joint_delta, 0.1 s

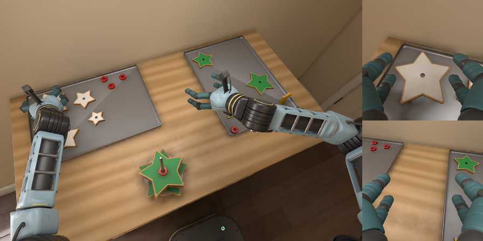R joints 67 45 -66 117 -150 67 -32, 598 -98 133, 84 22 -50, 25 -97 0, 90, tips 19 -53 131, 19 53 131, -19 54 131, -19 -54 131. L joints 76 39 -75 54 -147 42 -36, 778 406 70, 82 28 -50, 32 -95 0, 84, tips 19 50 131, 19 -50 131, -19 -50 131, -19 50 132. Torso joints 621. Base. Camera 270 129 668, 41 -19 -89, -37 -93 4

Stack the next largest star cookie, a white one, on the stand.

R500500500499500500500501t500500500i500500500m500500500r500499500 L494493498486494488504501t500500500i500500500m500500500r500500500 B500500500
